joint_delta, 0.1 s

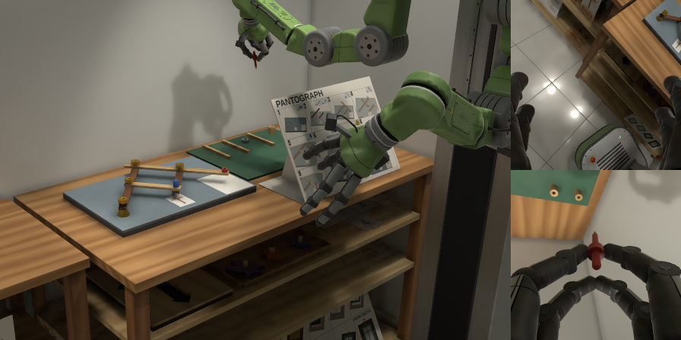R joints 71 4 62 50 5 -114 16, 129 -762 320, -41 -47 -78, 57 -80 19, 11, tips 19 -13 146, 18 14 146, -18 5 146, -18 -6 146. L joints 21 -28 79 64 84 -122 98, 524 192 311, 41 -55 -73, -52 -80 31, 126, tips 18 74 147, 18 -74 147, -18 -74 147, -18 74 147. Torso joints 785. Base. Camera 1173 1157 809, -44 -81 -38, -88 47 2

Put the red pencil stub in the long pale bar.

R495497502501500496506489t500510497i502487495m500488495r500511495 B500500500
